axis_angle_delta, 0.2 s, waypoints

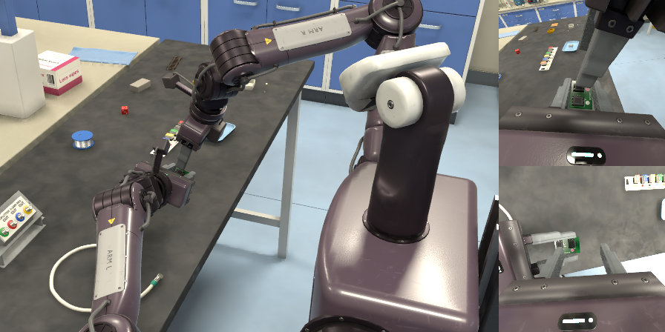R 477 -366 150, 36 -18 -92, -10 -98 15, 60. L 489 -349 109, 0 -94 -33, -98 7 -20, 34. Camera 65 620 801, 23 -81 -54, -95 -30 3

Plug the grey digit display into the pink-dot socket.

right position: -0.1 -4.9 1.0; rotation: 0.57 -0.07 -0.82 1.6
left position: 0.0 -0.1 0.0; rotation: 0.31 -0.27 0.91 0.1; gripper: 2.2
